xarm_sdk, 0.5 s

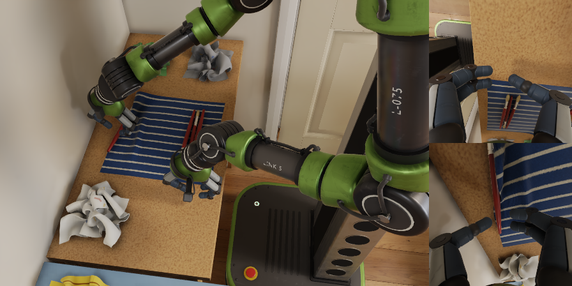R 556 -42 797, 0 0 -100, -99 16 0, 26, tips 0 -22 130, 12 22 131, -12 22 131. L 310 132 816, -1 0 -100, 100 0 -1, 24, tips 0 21 129, 12 -20 131, -12 -20 131. Base. Camera 173 586 1697, 10 -56 -82, -99 -14 -3
right.set_servo_cartesian([555.6, -42.3, 796.9, 179.8, -0.2, -99.4])
right.set_gripper_position(178)
right.move_thumb(0.0, -21.6, 129.8)
right.move_index(11.5, 21.7, 130.6)
right.move_middle(-11.5, 22.2, 130.8)
left.set_servo_cartesian([309.9, 131.8, 816.1, -179.6, -0.1, 89.9])
left.set_gripper_position(161)
left.move_thumb(0.0, 21.0, 129.2)
left.move_index(11.5, -19.9, 130.8)
left.move_middle(-11.5, -20.2, 131.0)
base.move(0.0, 0.0, 0.0)

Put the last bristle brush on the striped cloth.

right.set_servo_cartesian([558.2, -39.9, 791.9, 180.2, -0.4, -99.8])
right.set_gripper_position(155)
right.move_thumb(0.0, -19.8, 128.9)
right.move_index(11.5, 19.7, 130.1)
right.move_middle(-11.5, 20.1, 130.3)
left.set_servo_cartesian([309.8, 131.7, 816.2, -179.6, -0.1, 89.9])
left.set_gripper_position(159)
left.move_thumb(0.0, 21.2, 129.6)
left.move_index(11.5, -20.2, 130.7)
left.move_middle(-11.5, -20.3, 131.0)
